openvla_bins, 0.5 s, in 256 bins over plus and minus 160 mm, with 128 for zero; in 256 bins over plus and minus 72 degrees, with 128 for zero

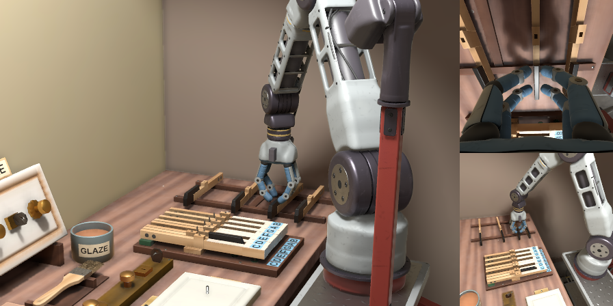R 121 107 1949, 0 96 28, 92 11 -38, 14, tips 19 -15 147, 18 15 146, -18 15 147, -18 -15 146. Camera 708, 1 -96 -28

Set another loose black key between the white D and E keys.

128 134 129 128 128 128 28 128 128 128 128 128 128 128 128 128 128 128 128
